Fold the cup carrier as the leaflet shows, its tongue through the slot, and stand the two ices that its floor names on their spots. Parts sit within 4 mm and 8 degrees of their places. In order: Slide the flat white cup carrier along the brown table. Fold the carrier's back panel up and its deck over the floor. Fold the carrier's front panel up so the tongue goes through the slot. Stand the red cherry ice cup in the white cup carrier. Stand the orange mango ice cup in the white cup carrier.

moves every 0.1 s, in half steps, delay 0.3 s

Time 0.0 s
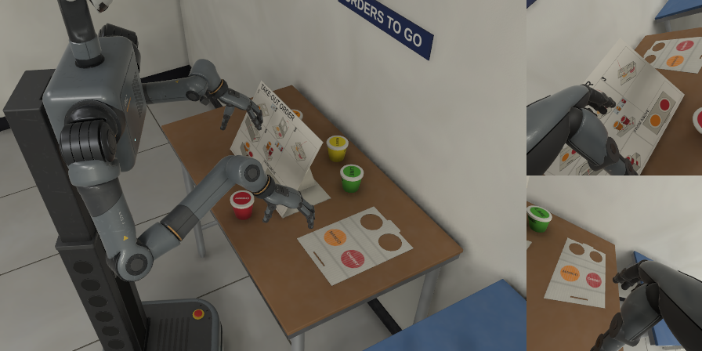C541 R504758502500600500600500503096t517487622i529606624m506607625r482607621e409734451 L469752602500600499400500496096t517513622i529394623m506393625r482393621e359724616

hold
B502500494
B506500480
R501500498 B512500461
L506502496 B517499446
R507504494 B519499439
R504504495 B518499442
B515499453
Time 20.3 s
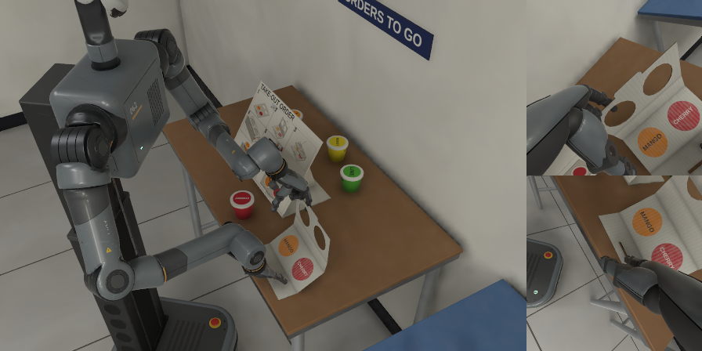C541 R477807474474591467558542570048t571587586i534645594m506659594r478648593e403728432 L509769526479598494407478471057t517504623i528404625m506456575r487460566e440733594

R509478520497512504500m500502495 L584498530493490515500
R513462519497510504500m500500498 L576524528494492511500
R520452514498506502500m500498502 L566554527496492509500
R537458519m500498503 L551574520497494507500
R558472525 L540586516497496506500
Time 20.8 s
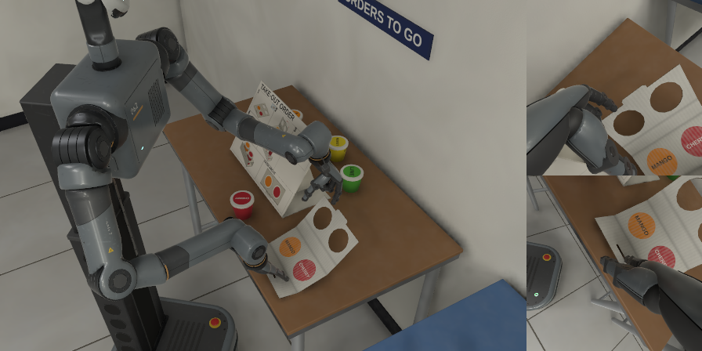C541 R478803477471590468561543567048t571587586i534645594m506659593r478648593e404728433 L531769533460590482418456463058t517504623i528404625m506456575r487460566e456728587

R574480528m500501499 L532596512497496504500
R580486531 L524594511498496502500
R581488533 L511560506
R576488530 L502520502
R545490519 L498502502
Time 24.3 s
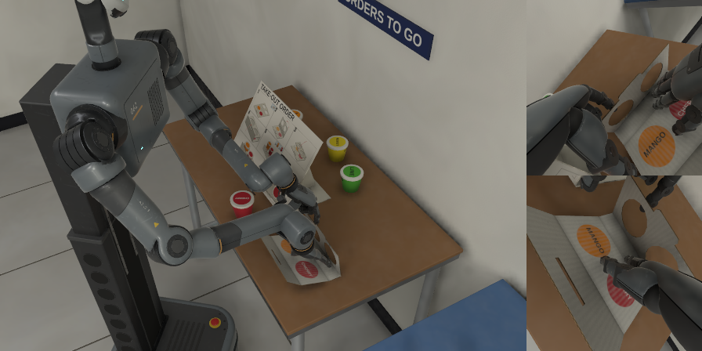C541 R510807490472591469562542566048t571587586i534645594m506658595r478648593e434725453 L513789530480598497403480485058t517504623i528403625m506456575r487460567e439734595

L550498513499500508500i500502501
Rm500492510 L565498520499496508500i500501501
R495508495 L572496519
R493496495m500492510 L570490507501498496500i500499500
R491480494m500492510 L567484488502500490500
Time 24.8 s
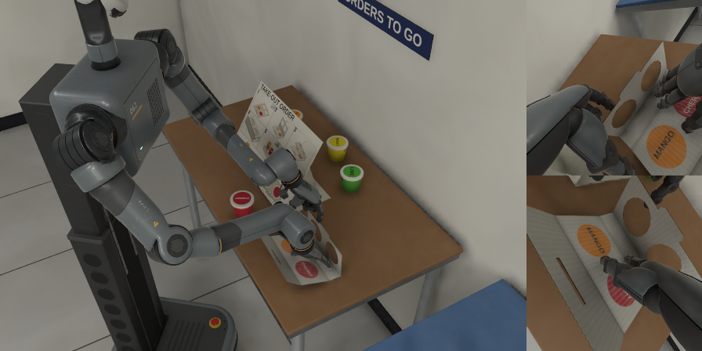C541 R510807490471591469562542566048t571587586i534645594m506658595r478648593e434725453 L518789533478598498403478492057t517504623i528405625m506456575r487460567e442732599

R483468485497500506500m500493509 L566470461501504486500
R471464470502498502500m500497503 L564458441501506484500i500499499
R463478446508496501500m500504495 L564452439501506482500
R459496425514494503500m500506493 L566452451502506480500
R457506413516492501500m500507491 L570456483503504474500i500499500e535476488
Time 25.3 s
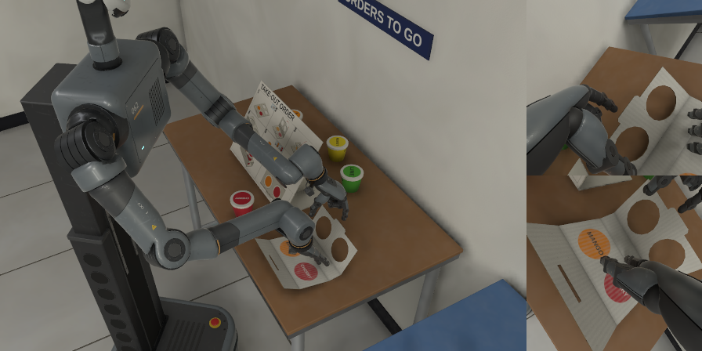C541 R508801488470590468561544566044t571587586i534645594m506651605r478648593e432726451 L537784530484599498402484492057t517504623i528405626m506456575r487460567e453728592

R461510415516492501500 L569462511501502472500
R477506449 L543476518499502482500
R493500484502500500500 L515492509
hold
hold
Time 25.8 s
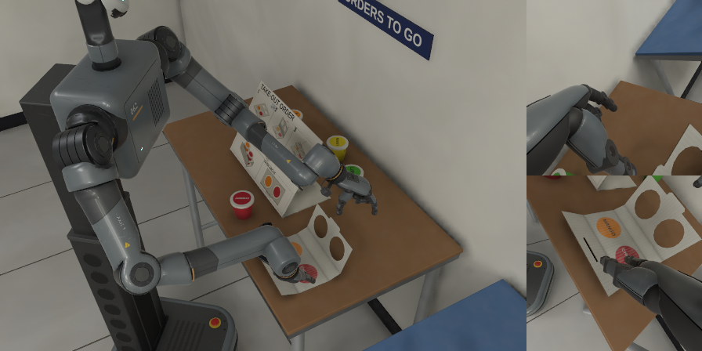C541 R497801467471593477557535574047t571587586i534645594m506656597r478648593e418725435 L556772523505600501400505496058t517504623i528403625m506456575r487460567e464722585

hold
hold
hold
R500500502 L498500502
hold
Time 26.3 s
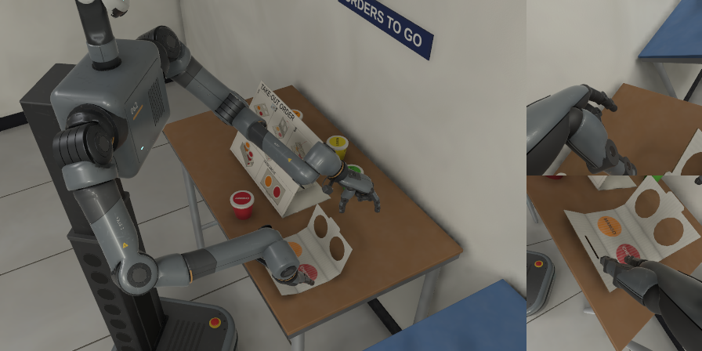C541 R497801467471593478557535574047t571587586i534645594m506656597r478648593e417725434 L557772524506600500400506496058t517504623i528403625m506456575r487460567e464722586

hold
hold
R503524496500498500500 L504534503499496504500
R505544493500496502500 L507568507501494508500
R503542492498496502500 L504578503500496510500
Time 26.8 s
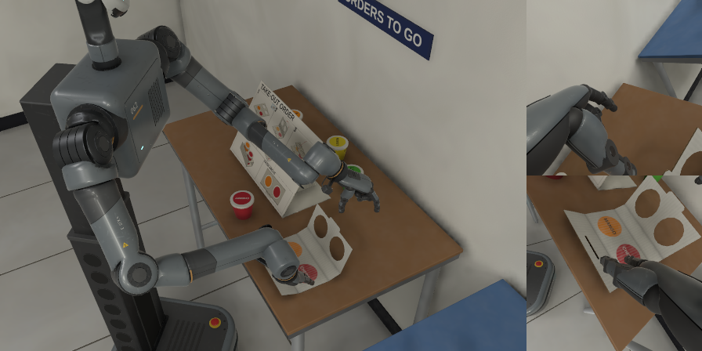C541 R497801467471593478557535574047t571587586i534645594m506656597r478648593e417725434 L557772524506600500400506496058t517504623i528403625m506456575r487460567e464722586

R501530492496496501500 L496566497498498510500
R496524491495498503500 L477542490498500510500
R490526490493500507500m500497505 L459518482500500510500
R491522492m500494509 L446500476500500512500
Ri500501498m500492513r500499502 L442490471499500514500
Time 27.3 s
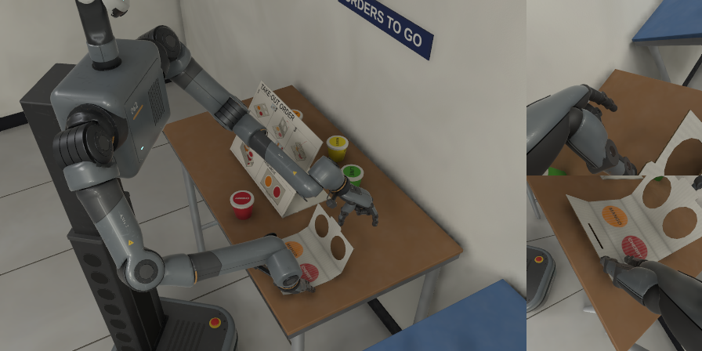C541 R498809466472593476554536576049t571587586i534645594m506660591r478648593e420725436 L556788524498600500400498493058t517504623i528403625m506456575r487460567e464722580

Rm500490515 L448496472498500520500e491508502
Ri500502498m500489516r500498503 L458506476497500526500e501500492
Ri500503496m500489515 L467516482498500532500
Ri500502498m500488516 L472524485497500536500
Rm500487517r500499501 L474530485497502538500e527480475
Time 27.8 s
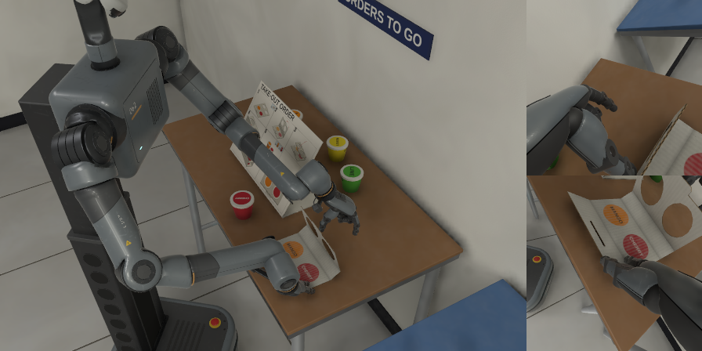C541 R498810465474594477555534576049t571587586i534644595m506661590r478648593e420726436 L541788518484599499402484493057t517503623i528403625m506456575r487460567e460726580

Ri500499501m500486518 L474536485497502538500t501501500e532474471
Rm500485519 L478538488499500536500e526474458
Rm500484519 L474538487498500534500t501502500
Rm500483519r500500499 L470528484498500520500
Rm500483519r500501499 L468518484
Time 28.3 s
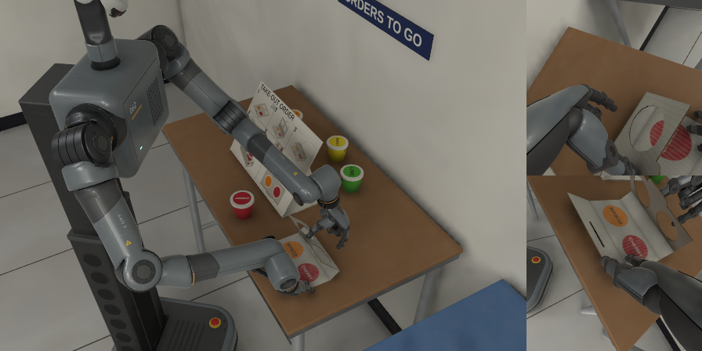C541 R498810465475594478555533577049t571587586i534646592m506660592r478647594e419726436 L531795514452588497413452495057t517503624i528403625m506456575r487460567e465722573

Rm500482519 L468510484501500492500
Rm500482520 L468504484501500484500
Rm500482520 L466502484502500480500i500503501
Rm500481520 L469502482501500482500t500499500e474522532
Rm500481520 L480502486500500490500t499499500i499506501e488510522
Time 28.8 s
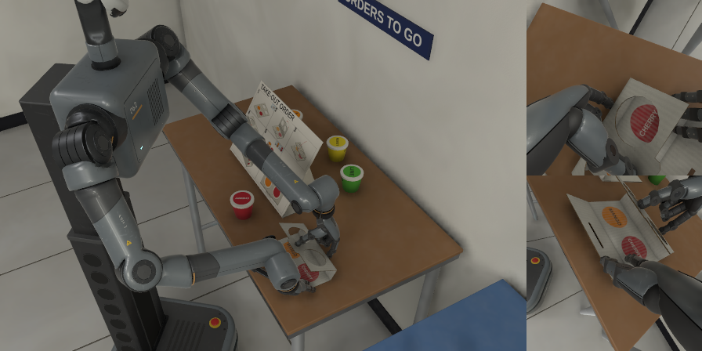C541 R498809466475594478555533577048t571587586i534646593m506659594r478648593e419726436 L522800510445583497417445495060t517505624i528401624m506456575r487460567e464722568

Rm500480520 L491504492e497502507
Rm500481520 L501504496500500500500i499506501
L503502496i500506501
hold
hold
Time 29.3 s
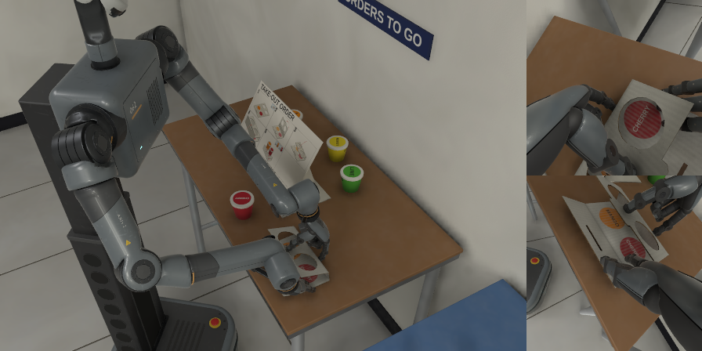C541 R498809466475594478555532577047t571587586i534646593m506656597r478648593e419726436 L517800508454589497412454494059t517504623i528402625m506456575r487460567e458726574

hold
hold
hold
Rm500484517
Rm500484516
hold
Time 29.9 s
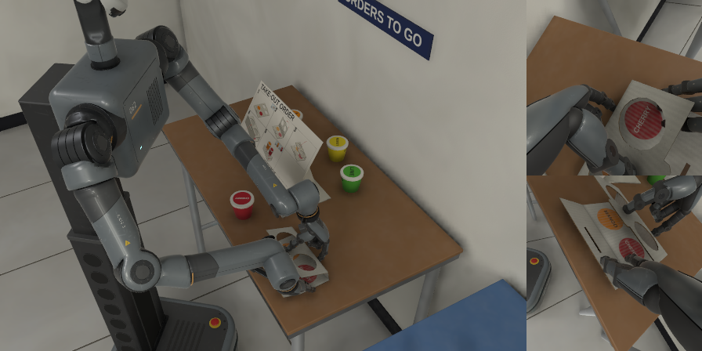C541 R498809465476595479555532577047t571587586i534646593m506656598r478648593e419725436 L517800508454589497412454494058t517505623i528404625m506456575r487460567e458726574

Rm500484516 Li500503501
Rm500485516 L506504499500498498500t500501500i500501501
L508508501501496496500
L509512504501494494500t500501500i500500501
Rm500485516 L509514506501492494500i500499500
R495518495487498516500m500485516 L508512503501494496500i500498499
R503508496489496514500 Li500498499
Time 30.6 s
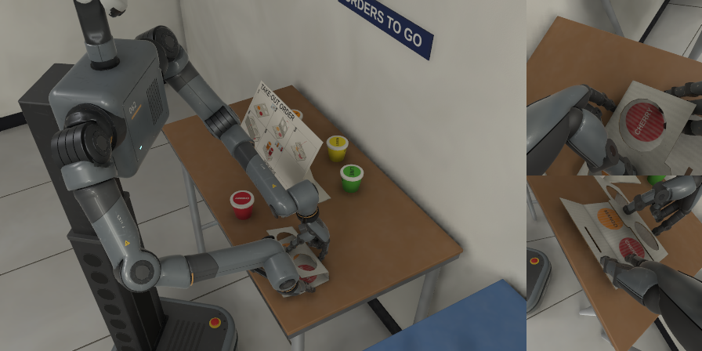C541 R498809465476595479555532577047t571587586i534646593m506656598r478648593e419725436 L517801508456590496411456492059t516506623i528404626m506456575r487460567e458726574

R507500497492494511500m500485515 L505506497500502498500t501499501
R509492498494494509500 L503510494501510494500
R502482488495496507500m500489511 L497514493501514494500i500499500
R490474476m500492508 L491516492501514494500t503494502
R477468469495502505500m500498501 L493512495499510494500
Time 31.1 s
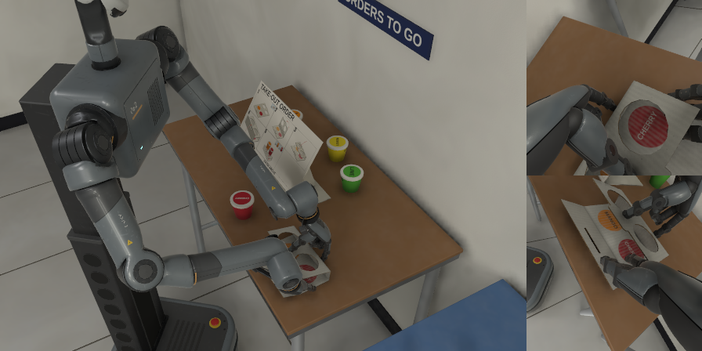C541 R499808465475594478552532579045t571587586i534646593m506652602r478648593e420725436 L519802508459591496409459490064t515509623i528402625m506456575r487460567e458727574

R463466467495504505500m500506494 Lt502495501
R445468469495508507500m500511488
R429472479492512511500m500511489 L502500500500500498500
R420480493491516517500m500507492 Lt500498500
R419486507490520519500
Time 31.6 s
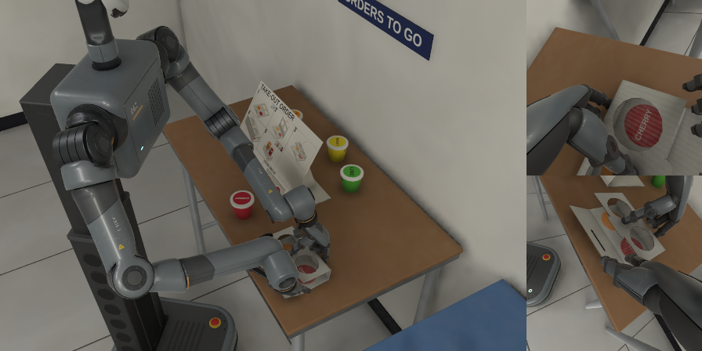C541 R493800458472593475551536578043t571587586i534646592m506648607r478648593e416723430 L518804507462592499408462498060t518505624i528401625m506456575r487460567e457727575

R425492523488522518500
R430500538488524518500 Lt499499500
R451502532493518515500
Lt499500500
R498502502500502502500
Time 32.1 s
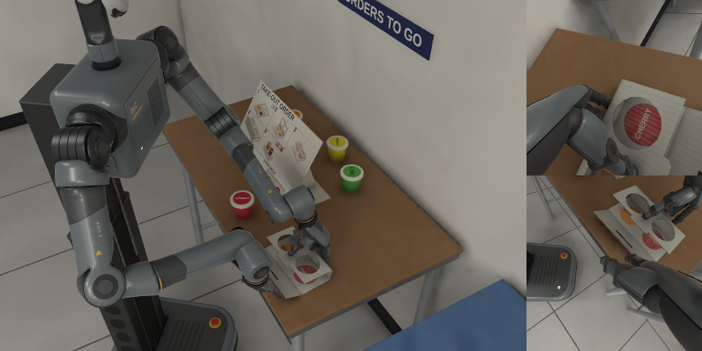C541 R471795460454585474558551564047t571587586i534646592m506657597r478648593e402722425 L518804507462593499407462498059t518505624i528401625m506456575r487460567e457727575

hold
Lt499500500
R514504501499500504500 L500504500498504489500
R530510502498498510500 L500510498496508477500
R532514512497502514500 L500514498495512471500
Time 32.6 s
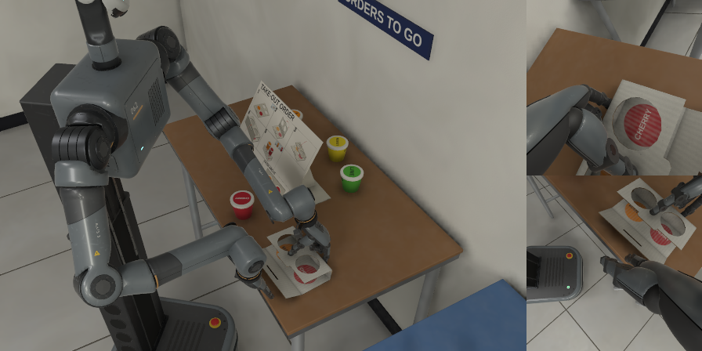C541 R467796462448582475559555559047t571587586i534646592m506657597r478648593e399724426 L519804507462593499407462498060t517506624i528401625m506456575r487460567e457727575

R526516523497508514500 L500514498496512469500
R522510524499506506500 L499514496496512469500
R524500523499502492500 L497514495496512469500
R519498516502500480500 L494510499496510477500
R514500511507498473500 L496506499t500499501
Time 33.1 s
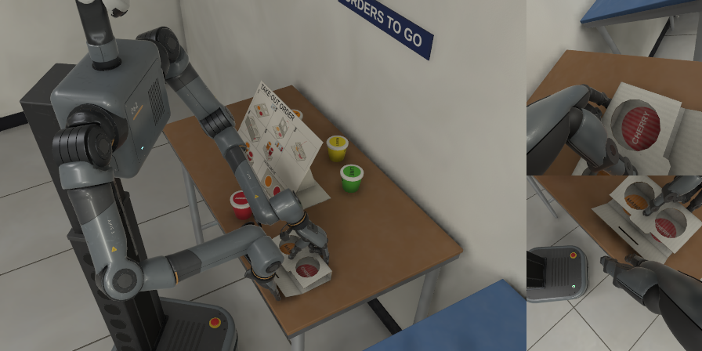C541 R473799466440576476555562557047t571587586i534646592m506657597r478648593e409725431 L519807506484599498402484507061t516506623i528401625m506456575r487460567e453730580

R520502512507496471500r500502497 L496508499i500502500
R528502515507494475500m500503496 Lt500498501
R533502518505496485500m500504495r500504495 Li500504501
R531502518501498492500m500503496r500504494 Li500505501
R522498512 Lt501498500
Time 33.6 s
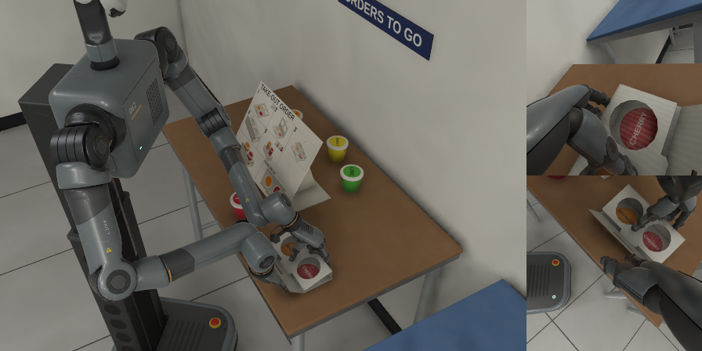C541 R478799469456587478565548559046t571587586i534646592m506655600r478645596e406726431 L520807506496600497401496513063t516506624i529399624m506456575r487460567e450731582

R511496506r500503495 Lt501499500i499506501
Rr500504495 Lt501495501i499508502m500500498r500500499
Lt501496501m500500497r500500497
Rr500504495 Lt501497501i500506502m500500497
Lt501499500i500504501m500500497r500500497
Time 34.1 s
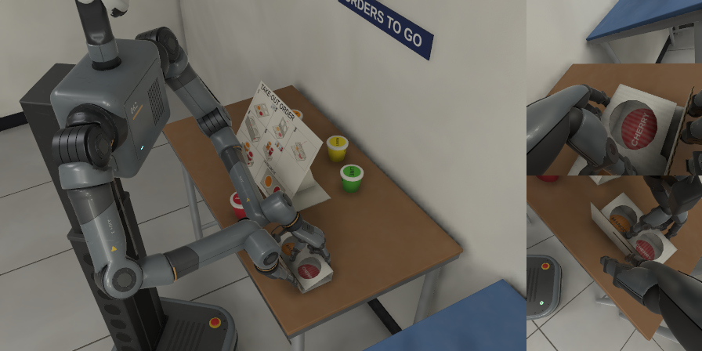C541 R483800472461589478567544560047t571587586i534646592m506656598r478646594e408727433 L520808506496600497401496512062t516506623i528400624m506456575r487460566e450731582

R509498504m500502496 Lr500499498
R513498506r499504494 Lt501498501i500506501
R513498506 Lt501499501i500505501
Rm500504494 Lm500500501r500500501
R500500500m500504493 Lt501500500
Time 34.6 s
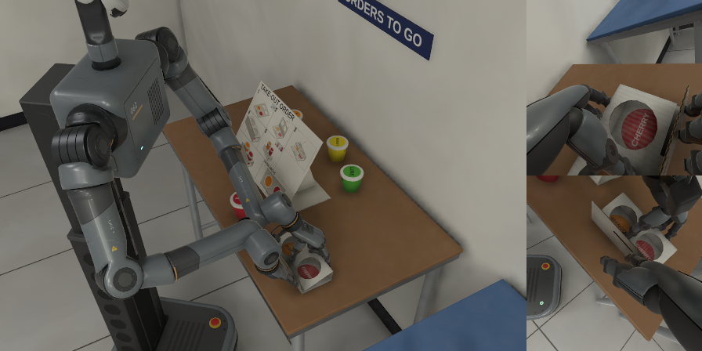C541 R484800472461589478566544560047t571587586i534646592m506656598r478647594e409727433 L520808506496600497401497512063t516507623i529399624m506456570r487459562e450731583

R491502494m500504493r499504494
R485506491m500503493 L494502499502498509500m500500501
R483508491m500501497 L496498499504492521500t500499500r500500501
R489508494m500500499r500502497 L500494500505490527500i500503501e524490482
Rm500499500r500501498 L500490502505490529500i500500501m500500503r500501503
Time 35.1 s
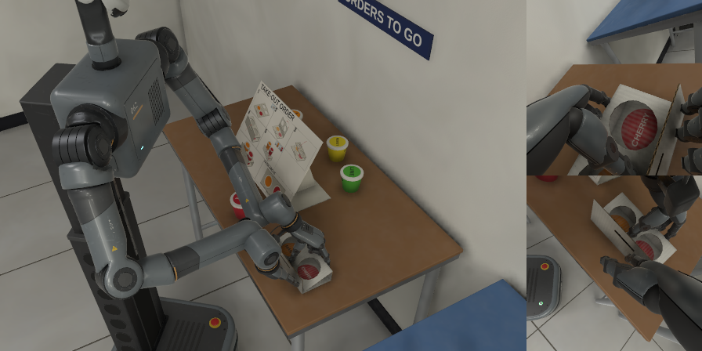C541 R483800472461589478567544560047t571587586i534646592m506657597r478649591e408727433 L520808506496600497401496512062t517507624i528400624m506456571r487459563e450731583

R504500501 L499488504504490531500r500501503
Rr500500499 L500492502504492523500
R502500502r500500499 Li500502500
L498498500i500503500
Rr500500501
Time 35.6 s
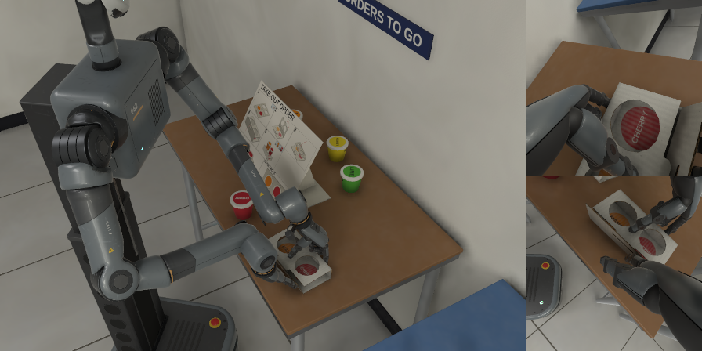C541 R482801471461590478567544560046t571587586i534646592m506654601r478649591e406727432 L519805506471596499404471502062t517507623i528400625m506456574r487460566e455729578

Rr500499502 Li500503500
Rr500500501
Lt501498500
Li500503501
hold
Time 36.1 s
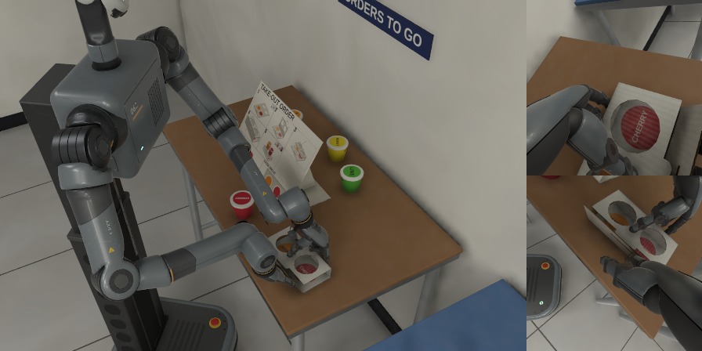C541 R482801471461590478567543560046t571587586i534646592m506653601r478648593e406727432 L518805506469595499405469501062t517507623i528401625m506456575r487460567e456728577

L500500500500500500500t500498501
R504496503502500498500 L500498502501498504500
R507494505503500494500 L499498504502498511500
R509496506503500494500 L500498502
R509498506
R507498505
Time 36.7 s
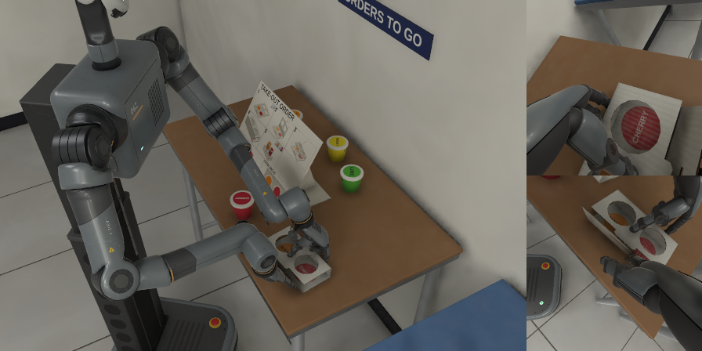C541 R482801471462590479567543561046t571587586i534646592m506653601r478647593e407727432 L519805507468595500405468500061t517506624i528402625m506456575r487460567e456728576

Rm500504495r500502497 L498500498500500500500
Rm500505493 Lt499499500
Rr500502496
Rr500502496
Rm500505493r500501498 Li500504501
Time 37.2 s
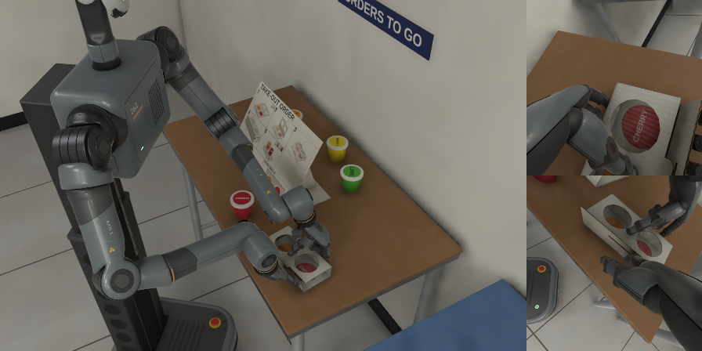C541 R484801472463591480568541561046t571587586i534646592m506654601r478647594e407727433 L519805507464593500407464499060t517505624i528401625m506456575r487460567e457727575

R503500505m500505492r500501498 Lt499500500
Rm500505491r500501498 Lt500501500
R504498503m500505491
Rm500506489
Rm500507489 Li500505501
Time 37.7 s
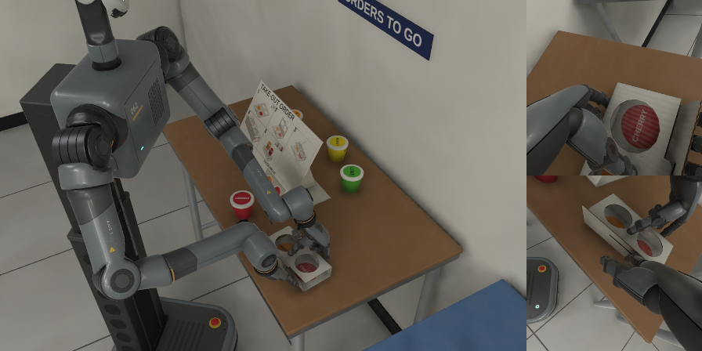C541 R484801472463591480568541561046t571587586i534646592m506655600r478646596e407727433 L519805507465593500407465499061t516505624i528400625m506456575r487460567e457727575

Rm500507488
Rm500507487 Lt501499500
Rm500507487 Li500506501
Rm500507486
Rm500508485 L496500497
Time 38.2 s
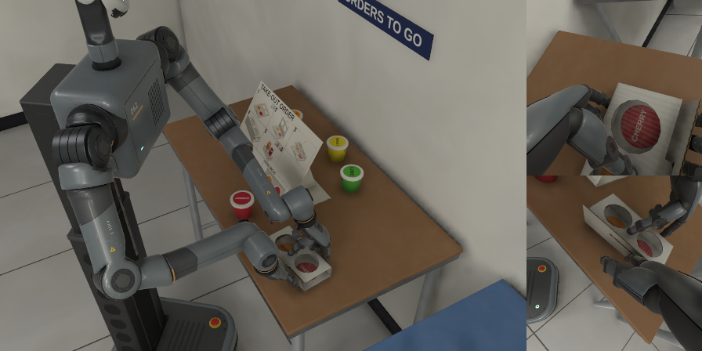C541 R484801472463591480568541561047t571587586i534646592m506655599r478645597e407727433 L519805507465594500406465499062t516506624i528400625m506456575r487460567e457727575

Rm500508484 Lt500499500i499507501
Rm500508484
Rm500507485
Rm500507486 Lt500498500
Rm500506486
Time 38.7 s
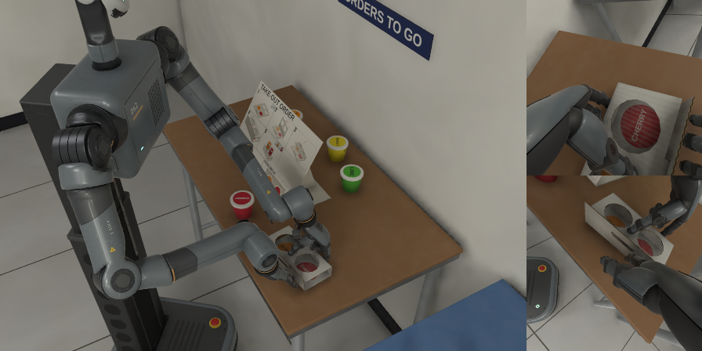C541 R484801472463591480568541561048t571587586i534646592m506658595r478645597e407727433 L519804507465594500406465498062t517507623i528400625m506456575r487460567e457727575

Rm500506487 Li499508502
Rm500506487
R505496505m500506487
R509496508m500506487 Lt500497501i499509502
R511496508m500506487
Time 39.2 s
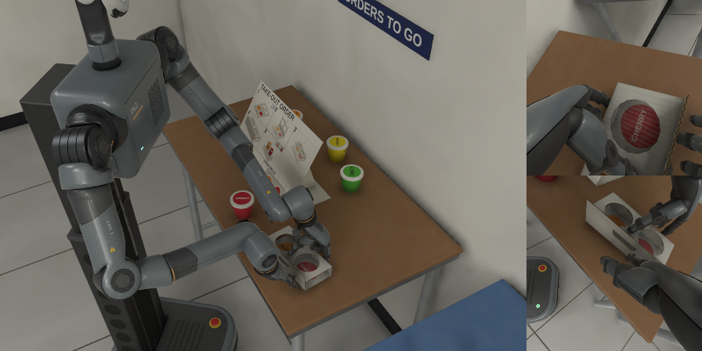C541 R484801472463591479568542561048t571587586i534646592m506659594r478645597e407727433 L519804507465594500406465498062t517507623i528400624m506456575r487460567e457727575

R510496510m500506487
R510496510m500506486 Li499510502
Lt501498501i499511502
Rm500507485
Li499512502
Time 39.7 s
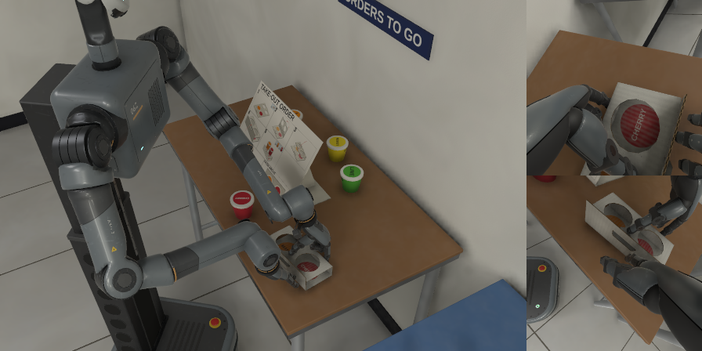C541 R485801473463590479568542561048t571587586i534646592m506658595r478645597e408728433 L519804508465594500406465498062t517506623i529399625m506456575r487460567e457727575

Rm500508489
Rm500510486 Lt501499500i499512502
Rm500507491 Lt501500500i499511502
R501492496m500507491 L493500493t501506498i500505502
R493484484m500506492 L493498495t501508498i500504502
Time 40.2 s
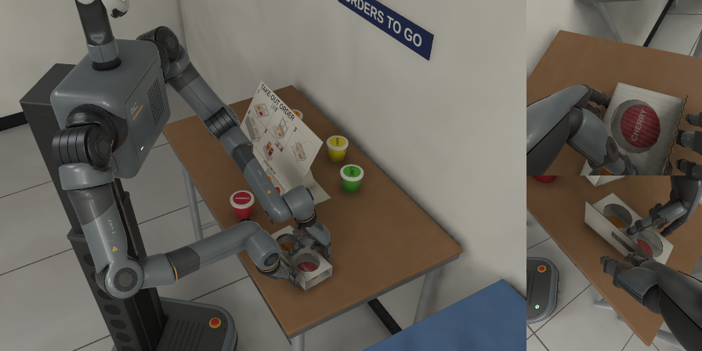C541 R485801473463591479568542561047t571587586i534646592m506657594r478645597e408728434 L519804508465594500406465498061t517505624i528400625m506456575r487460567e457727575

R493468472 L496486497t500508497i500502501
R503450464m500503494 L502472500t500506498i500501500
R508450467m500501498 L506450503t499503499i500499500
R508466477m500499502 L506432509500500500500t499500500i500496499
R504480489m500496507 L496430520500494500500t500497501i501492498
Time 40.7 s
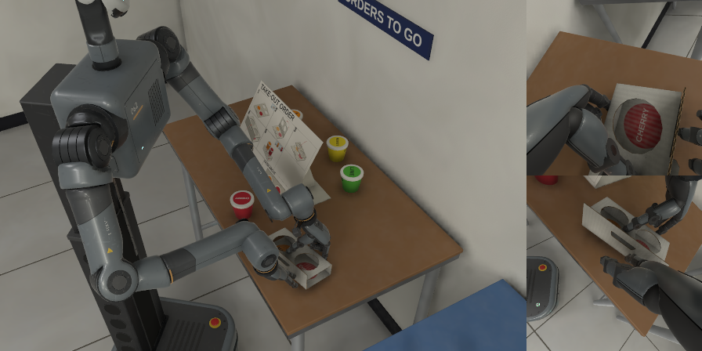C541 R484796469464591480568541561050t571587586i534646592m506661590r478645597e406726431 L519802507464593500407464499068t518514621i528402626m506456575r487460567e457727576

Rm500495508 L483442536502486498500t500497501i501493498
R500498500 L466462553505476497500
L453480569507468497500e458516553
R500498502 L445492577509464498500
R499496506 L445496579509464498500
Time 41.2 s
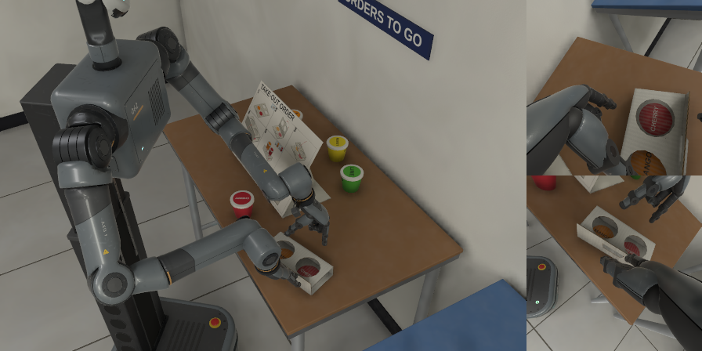C541 R485789464464591480568541561048t571587586i534646592m506658596r478645597e406724427 L517786513466594498406466492071t517513622i529396624m506456575r487460567e456728583

R496486522502500498500 L444496581509462498500
R490474541503498494500 L443494579509462498500
R487470561503496492500 L443494579509462498500
R481472580506496491500 L442494581509462498500
R479480594508498489500 L442494581509462498500e435496541
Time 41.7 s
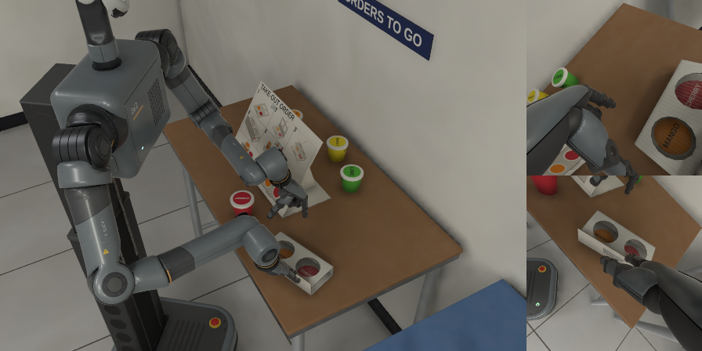C541 R485787468465592481568539562047t571587586i534646592m506657597r478645597e406724427 L503783534471595493414470459071t517513622i529395624m506456575r487460567e441732597

R479492602508498489500 L443494579507462497500e436492539
R479498604506496489500 L445496579509464498500
R481498604506496489500 L443496579509464498500
R481498602508496489500 L443494577509462496500
R479500602508496489500 L443492577509462496500
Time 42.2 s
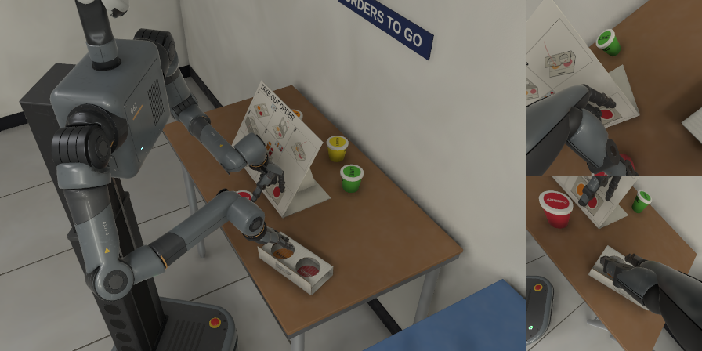C541 R480782492474595485570529566047t571587586i534646592m506657597r478645597e403728433 L487781555477597489433476429071t517513622i529395624m506456575r487460567e422732608

R477500602506496489500 L443492577509464498500e434476526
R477500603506496489500 L445494577509464498500
R479500604508496489500 L445494577507464497500
R481500604508496489500 L445494577507464497500
R479500602508496489500 L443492577509464498500
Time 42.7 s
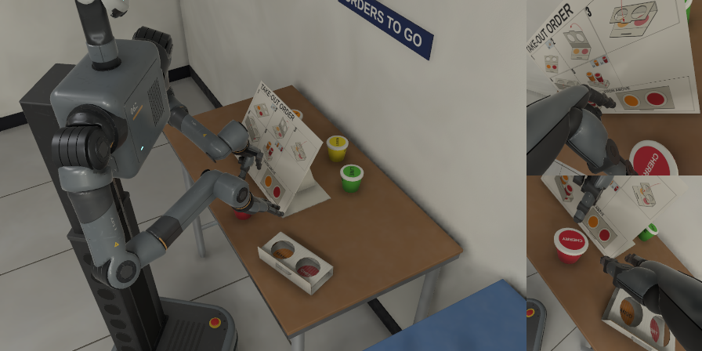C541 R475782521485598490569518570047t571587586i534646592m506657597r478645597e402734445 L472779576484598489461484409071t517513622i529395624m506456575r487460567e402728616

R479498602508496487500 L443492577509462496500e436462506
R479498602508496487500 L443492575509462496500e438460505
R479500602506496489500 L445494575509464498500e442462497
R484500574505498493500 L445494575507464497500e443462491
R492500531 L445492577507464497500
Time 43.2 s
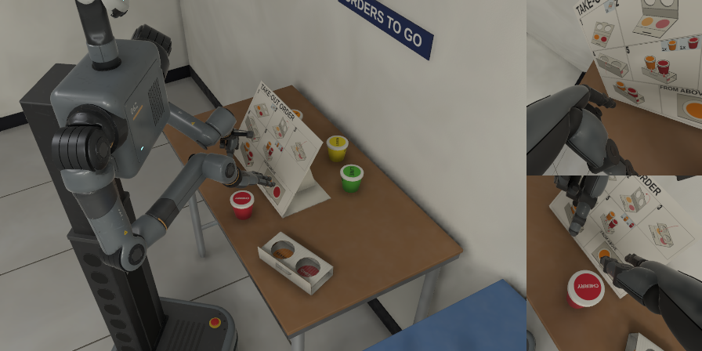C541 R470782550495600497568505573047t571587586i534646592m506657597r478645597e403738461 L457777598492599491496491401071t517513622i529395624m506456575r487460567e383718619

R497500504502500498500 L443490575509464498500
L444490573509464496500
R501500496 L444492573509462496500e459470478
L445494575509462498500e467476480
L461496558506474499500
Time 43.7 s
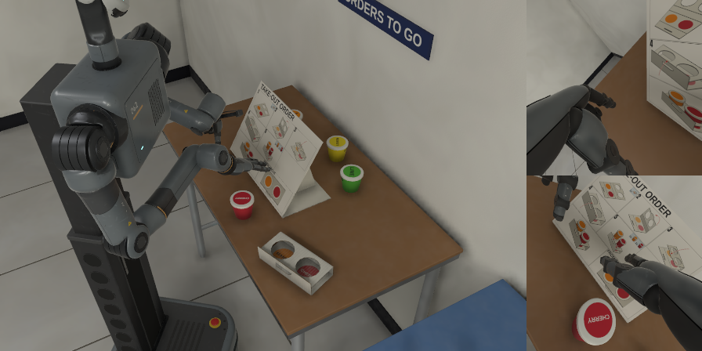C541 R467782563500600500567500574047t571587586i534646592m506657597r478645597e403738470 L442775619497600495530497405071t517513622i529395624m506456575r487460567e367707616

L483498525
L497498504502498500500
hold
hold
hold
